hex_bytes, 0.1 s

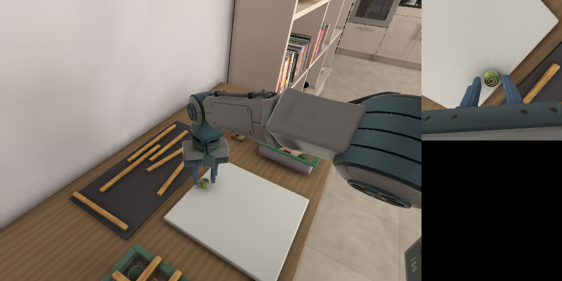R 4 493 459, 0 100 0, -99 0 -17, 37. Base. Camera 537, 3 62 79, 100 -4 0

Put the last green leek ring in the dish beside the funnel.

8007FB831800800800AF0800800800
